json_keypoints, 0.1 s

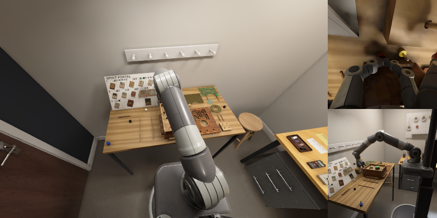R 687 71 44, -16 -14 -98, 13 -98 12, 0, tips 0 -12 175, 30 126 156, 0 9 177, -30 129 153. Base. Head -5 50. Camera 16 150 823, 63 -6 -77, -9 -100 0
{"arm": {"points": [706.2, 88.4, 160.8, 685.9, 81.2, 42.3, 688.5, 61.5, 44.7], "thumb": [0.0, -11.9, 174.5], "index": [30.3, 125.9, 155.8], "middle": [0.0, 9.4, 177.2], "ring": [-30.3, 128.9, 152.9]}, "base": [0.0, 0.0, 0.000], "head": [-0.093, 0.881]}

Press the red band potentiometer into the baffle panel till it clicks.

{"arm": {"points": [706.3, 88.3, 161.1, 686.0, 81.2, 42.6, 688.6, 61.5, 45.1], "thumb": [0.0, 22.2, 151.9], "index": [30.3, 126.7, 155.6], "middle": [0.0, -42.1, 135.4], "ring": [-30.3, 127.3, 154.4]}, "head": [-0.094, 0.881]}
